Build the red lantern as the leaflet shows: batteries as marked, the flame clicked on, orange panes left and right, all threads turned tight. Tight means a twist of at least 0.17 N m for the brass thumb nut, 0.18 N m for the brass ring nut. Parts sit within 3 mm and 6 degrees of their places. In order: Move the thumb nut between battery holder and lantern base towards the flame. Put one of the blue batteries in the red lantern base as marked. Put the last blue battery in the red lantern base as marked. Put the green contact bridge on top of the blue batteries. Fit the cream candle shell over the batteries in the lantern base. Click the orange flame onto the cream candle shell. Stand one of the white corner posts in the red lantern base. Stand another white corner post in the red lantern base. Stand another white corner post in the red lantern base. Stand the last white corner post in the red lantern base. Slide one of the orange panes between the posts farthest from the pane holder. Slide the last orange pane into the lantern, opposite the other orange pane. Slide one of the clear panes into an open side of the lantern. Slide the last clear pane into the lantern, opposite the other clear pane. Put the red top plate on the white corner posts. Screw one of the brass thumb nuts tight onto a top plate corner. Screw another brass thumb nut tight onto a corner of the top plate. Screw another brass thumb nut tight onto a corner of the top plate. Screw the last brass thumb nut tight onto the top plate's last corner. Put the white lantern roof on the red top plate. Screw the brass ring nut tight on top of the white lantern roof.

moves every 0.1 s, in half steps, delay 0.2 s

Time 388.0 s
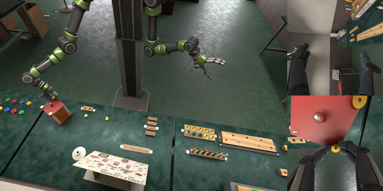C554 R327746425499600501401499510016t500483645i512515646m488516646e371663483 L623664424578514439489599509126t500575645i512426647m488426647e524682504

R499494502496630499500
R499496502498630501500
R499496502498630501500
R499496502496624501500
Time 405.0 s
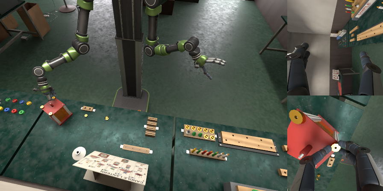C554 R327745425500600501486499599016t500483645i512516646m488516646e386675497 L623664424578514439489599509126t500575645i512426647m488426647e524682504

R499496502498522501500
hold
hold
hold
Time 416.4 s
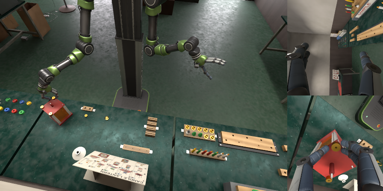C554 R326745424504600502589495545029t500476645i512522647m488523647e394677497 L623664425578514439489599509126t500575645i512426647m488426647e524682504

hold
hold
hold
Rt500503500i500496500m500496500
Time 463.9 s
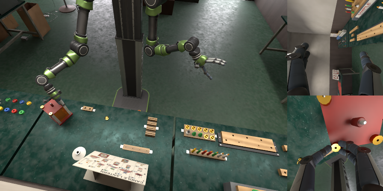C554 R348746410500600502423499564016t500483645i512516646m488516646e388673489 L623664424578514439489599509126t500575645i512426647m488426647e524682504

R498498501496596501500
R498496501495558503500
hold
hold
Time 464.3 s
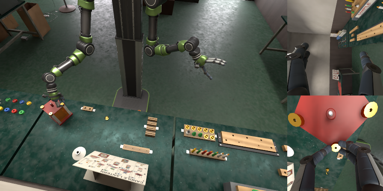C554 R348746410501600501489499599016t500483645i512516646m488516646e396677496 L623664424578514439489599509126t500575645i512426647m488426647e524682504

hold
hold
R498498501
R498498501500500500500
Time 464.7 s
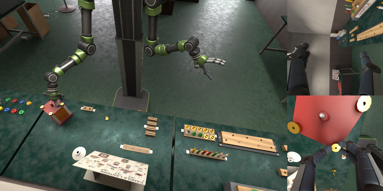C554 R348745410500600500500500600016t500483645i512516646m488516647e397678498 L623664424578514439489599509126t500575645i512426647m488426647e524682504

hold
hold
hold
hold
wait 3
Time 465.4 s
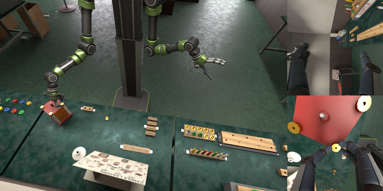C554 R348746410500600500500500600015t500484645i512516646m488516647e397678498 L623664424578514439489599509126t500575645i512426647m488426647e524682504

hold
hold
hold
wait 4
Ri500496499m500494498
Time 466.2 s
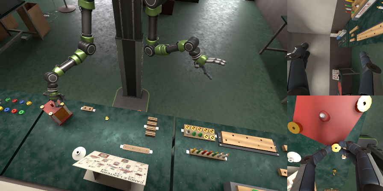C554 R348745410500600500500500600015t500484645i512516646m488516647e397678498 L623664424578514439489599509126t500575645i512426647m488426647e524682504

R498498501500492500500t500504499i500498500m500497500
R499496504500456500500t500499500i500501500m500501500
R499496504500414500500t500498500i500502500m500502500
R499496504500382500500t500497500i500503500m500503500
R499496502500364500500t500497500i500504500m500504500
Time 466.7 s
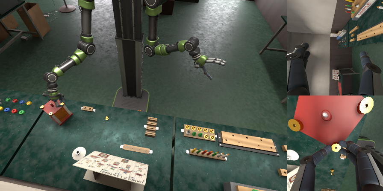C554 R348745410500600500489500599018t500482646i512517646m488517647e397678497 L623664424578514439489599509126t500575645i512426647m488426647e524682504

R499496502499358498500t500496500m500504500
R501496502499356498500t500496499
R501496502499356498500t500497499i500502500
R501496502501356498500t500499499
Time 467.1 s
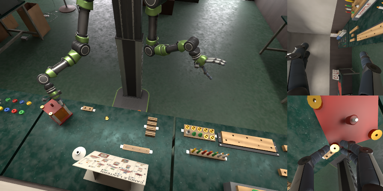C554 R348745411499600501426498568026t500477646i512521646m488521647e389674490 L623664424578514439489599509126t500575645i512426647m488426647e524682504

R501496502501356496500
R501496502503356497500t500501500
R501496502503356497500
R501494502502356499500
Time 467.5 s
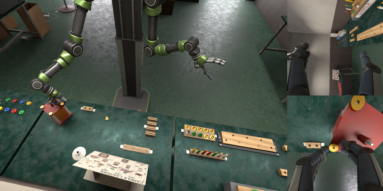C554 R347746411499600499400499496029t500476645i512522646m488522647e381665478 L623664424578514439489599509126t500575645i512426647m488426647e524682504

R503494503502354499500
R501494504502354499500
R501496502502354501500
R501496502502356501500
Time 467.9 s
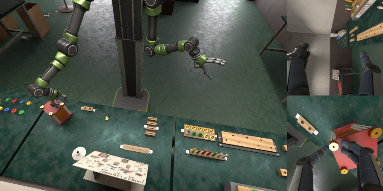C554 R347745411499600499426499433029t500476645i512522646m488522647e378656466 L623664424578514439489599509126t500575645i512426647m488426647e524682504

R501498502502356501500
R499498502499356502500
R501498502499356502500
R501498504498356501500
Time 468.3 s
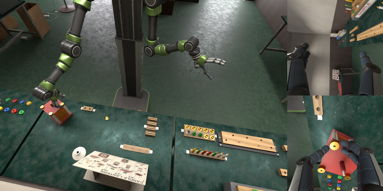C554 R347745410501600499505499400029t500476645i512522646m488522647e384657465 L623664424578514439489599509126t500575645i512426647m488426647e524682504

R499498502498354499500
R499500502498354499500
R499500502498354499500
R499502502498356499500
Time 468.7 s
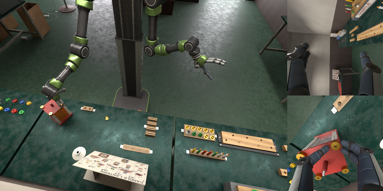C554 R347745410503600499574497433029t500476645i512522646m488522647e392667474 L623664424578514439489599509126t500575645i512426647m488426647e524682504

R499500502499356498500
R500500500497364497500
R498498499496400499500
R498498499496442501500
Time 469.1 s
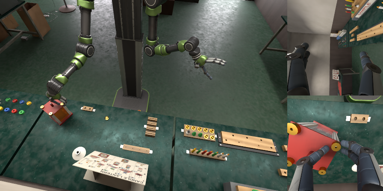C554 R347746410505600501600495495029t500476645i512522646m488522647e398674486 L623664424578514439489599509126t500575645i512426647m488426647e524682504

R498498501
hold
hold
hold
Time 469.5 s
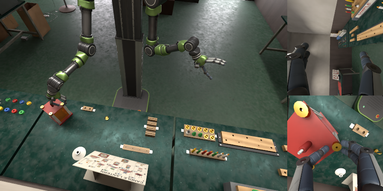C554 R347745410505600502592495538029t500476645i512522646m488522647e399677492 L623664424578514439489599509126t500575645i512426647m488426647e524682504

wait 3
R501500502
hold
hold
R503498503500498500500t500504500i500496500m500494499
R503500505
Rt500504500i500496500
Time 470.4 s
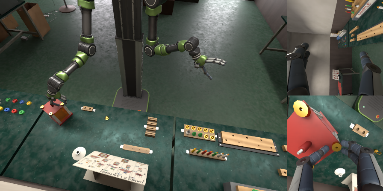C554 R347746410505600502592495539029t500476645i512522646m488522647e399677492 L623664424578514439489599509126t500575645i512426647m488426647e524682504

Rt500504500i500496500m500495500
Rt500504500i500496500m500501500
Rt500504500i500496500m500501500
R499500502500502500500t500501500i500499500m500499500
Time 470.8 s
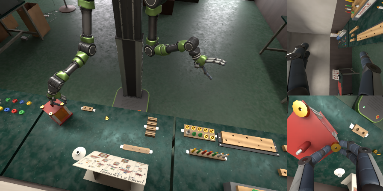C554 R348746410505600502592495539019t500481645i512518646m488517647e399677493 L623664424578514439489599509126t500575645i512426647m488426647e524682504

R499500502500506500500t500512495i500491496m500489496
R499500502500522500500t500523488i500481492m500480492
R499500502500542500500
R499498502500558500500t500522489m500481493
R501498504500568500500i500481492m500481492
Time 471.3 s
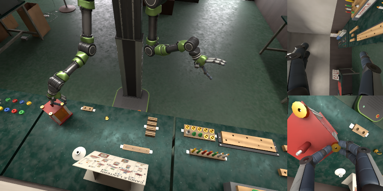C554 R348746410505600502593495536015t500484644i512516646m488516646e399677492 L623664424578514439489599509126t500575645i512426647m488426647e524682504

R501498504500572500500t500523488i500480491m500479491
R501498504502574501500t500525487i500478491m500478491
R501498504502574501500t500527486i500477490m500477490
R499498504501570502500t500527485i500477489m500477489
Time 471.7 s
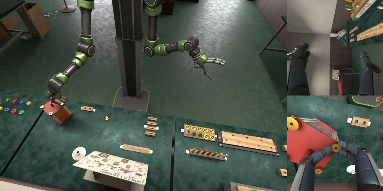C554 R347746410506600500599494508014t500485644i512516646m488515646e398675488 L623664424578514439489599509126t500575645i512426647m488426647e524682504

R499498504499552502500
hold
hold
hold
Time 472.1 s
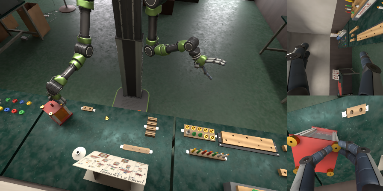C554 R347746411505600498594495466013t500485644i512516646m488515646e396673483 L623664424578514439489599509126t500575645i512426647m488426647e524682504

Rt500528484i500475488m500476489
hold
hold
R501498502500522500500
R501498504500544500500
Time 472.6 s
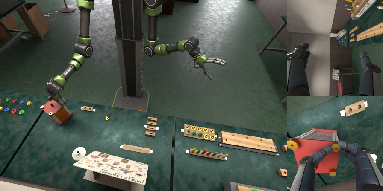C554 R347746411505600498592495461013t500485644i512516646m488515646e396672482 L623664424578514439489599509126t500575645i512426647m488426647e524682504

R501498504500560500500
R501498504502564501500
R501496504502548501500
hold
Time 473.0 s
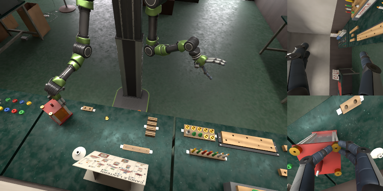C554 R347746411504600497582495442013t500485644i512516646m488515646e395671480 L623664424578514439489599509126t500575645i512426647m488426647e524682504

R499498502500512500500
hold
hold
hold
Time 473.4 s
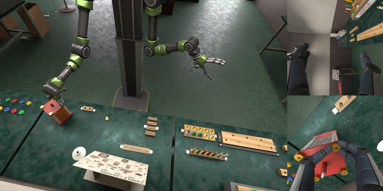C554 R347746411504600497571495430013t500485644i512516646m488514646e393669477 L623664424578514439489599509126t500575645i512426647m488426647e524682504

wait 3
R499496502
hold
hold
R499496502500522500500
R499496502500544500500
R499496502500562500500
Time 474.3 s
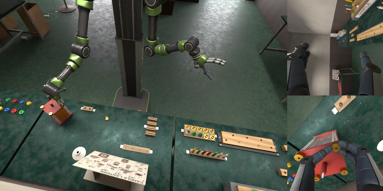C554 R347746411504600496571495429013t500485644i512516646m488514646e393669477 L623664424578514439489599509126t500575645i512426647m488426647e524682504

R499496502500564500500
R499496502500550500500
R499496502
hold
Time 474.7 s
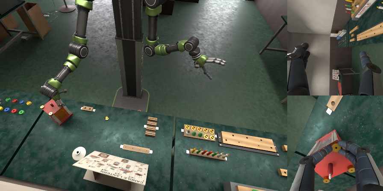C554 R348746411503600495547495412013t500485644i512516646m488514646e391666474 L623664424578514439489599509126t500575645i512426647m488426647e524682504

hold
hold
hold
Rt500515494i500486495m500488495
Rt500499500i500499500m500499500
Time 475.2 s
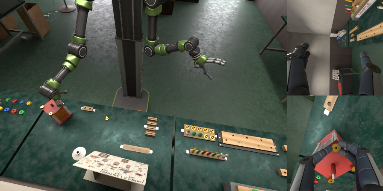C554 R348746411502600495540495408012t500485644i512516646m488514646e390665472 L623664424578514439489599509126t500575645i512426647m488426647e524682504

Rt500499500i500501500m500501500
Rt500498500i500503500m500503500
Rt500498500i500503500m500504500
R499496502t500497500i500503500
R501484502
R501468502t500499499i500502499
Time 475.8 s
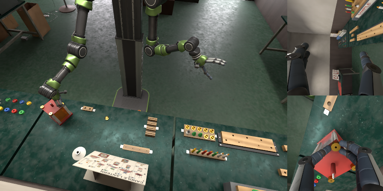C554 R347746411502600495539495408019t500482644i512519646m488517646e390665472 L623664424578514439489599509126t500575645i512426647m488426647e524682504

R501450502t500499500m500503500
R501440502t500498501i500502500
R501450504t500497501m500503500
hold
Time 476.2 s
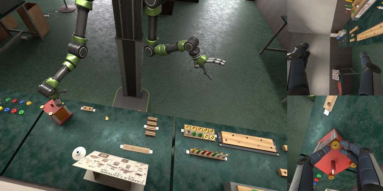C554 R347743411502600495539495408023t500480644i512521646m488519646e390666473 L623664424578514439489599509126t500575645i512426647m488426647e524682504

hold
hold
Rm500501500
hold
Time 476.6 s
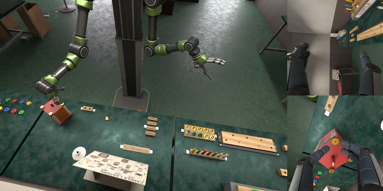C554 R347736411502600495539495408028t500477645i512522646m488522646e391667474 L623664424578514439489599509126t500575645i512426647m488426647e524682504

hold
B505501503
B514502509
B525503515
B534505520
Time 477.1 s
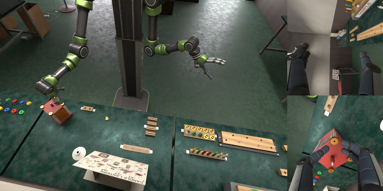C554 R348736410502600495539495408029t500477645i512522646m488523646e391667474 L624663425578514439489599509126t500575645i512426647m488426647e524682503

B541506524
B547507528
B551508531
B553508533
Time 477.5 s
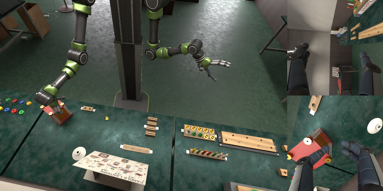C554 R356736386503600495545495411029t500477645i512522646m488523646e394667455 L630664419582514444489599508126t500575645i512426647m488426647e526682493

B553508533
B551508532
B547508529
B542506525
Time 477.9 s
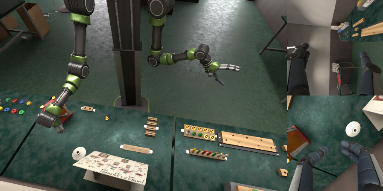C554 R372736352503600496554495416029t500477645i512522646m488523646e403667426 L641664411587514453488599507126t500575645i512426647m488426647e530682476

B535505521
B526504516
B515502510
hold
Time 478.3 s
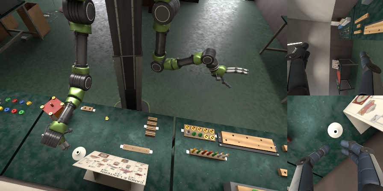C554 R384736330503600496559495420029t500477645i512522646m488523646e412667402 L649664407590514458487599507126t500575645i512426647m488426647e534682462

hold
hold
hold
hold
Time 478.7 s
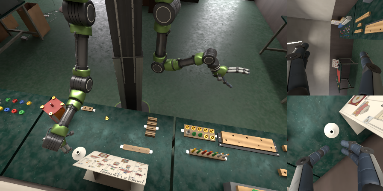C554 R388736325503600496561495421029t500477645i512522646m488523646e414667398 L651664407591514460487599506126t500575645i512426647m488426647e535682459

hold
hold
hold
hold
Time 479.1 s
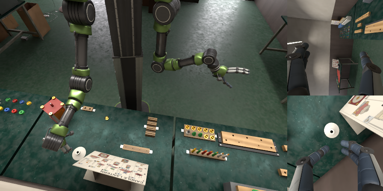C554 R388736325503600496561495421029t500477645i512522646m488523646e414667397 L651664406591514460487599506126t500575645i512426647m488426647e536682459

hold
hold
hold
hold
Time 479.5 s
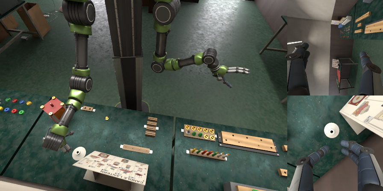C554 R388736325503600496561495421029t500477645i512522646m488523646e414667397 L651664407591514460487599506126t500575645i512426647m488426647e536682459

R499502502498506499500t500498500i500502500m500501500
R501512504483538501500t500495500i500505500m500504500
R502526509468576501500
R504538509466610496500
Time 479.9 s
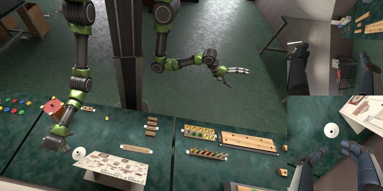C554 R387736325503600495559494419030t500476645i512523646m488523646e414667397 L651664406591514460487599506126t500575645i512426647m488426647e536682459

R502544509476626489500
R500544506495632480500
R499544504513628475500
R499540502526620476500
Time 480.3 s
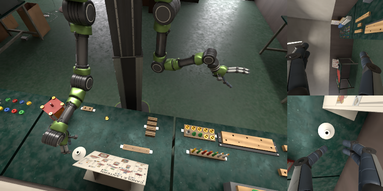C554 R388741325498598479516480403038t500472645i512527646m488527646e413670403 L651664407591514460487599506126t500575645i512426647m488426647e536682459

R499536502533612478500
R501536504526614482500
R500538506518624487500
R502542509509632492500
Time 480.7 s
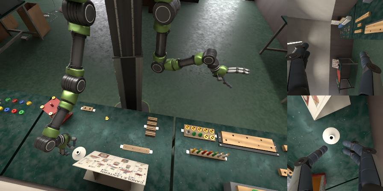C554 R388748325499599490450491414038t500472645i512527646m488527646e406662393 L651664406591514460487599506126t500575645i512426647m488426647e536682459

R502544509505638495500
R504546507503640497500
R505546505503642497500
R505548505501642498500
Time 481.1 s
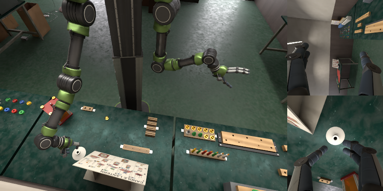C554 R388756326501600498403500474038t500472645i512527646m488527646e401660392 L651664407591514460487599506126t500575645i512426647m488426647e535682459

R503548505501642498500
R503548505500640500500
R503546505500640500500
R505546505498636501500
